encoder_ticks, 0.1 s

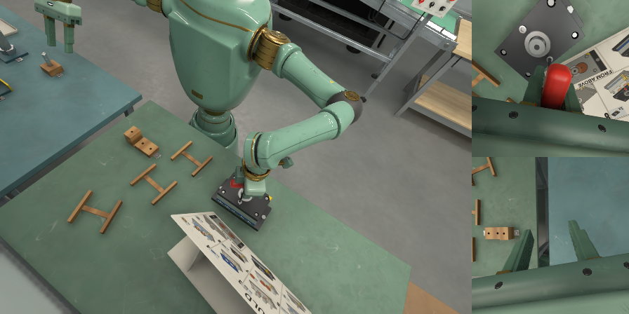R joints 102 64 -66 123 -132 116 9, 464 -273 311, 46 8 -88, 18 -98 0, 51. L joints 111 71 -100 98 -122 113 115, 462 422 182, -1 1 -100, 82 58 -1, 20. Torso joints 323. Base. Camera 772 482 798, -52 -20 -83, -54 83 14
3210,2780,1302,3451,546,3363,2151,51,3310,2853,910,3166,654,3337,3360,20,323,0,0,2048

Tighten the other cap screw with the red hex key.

3210,2780,1302,3451,546,3364,2150,51,3321,2851,893,3161,667,3321,3060,1,323,0,0,2048
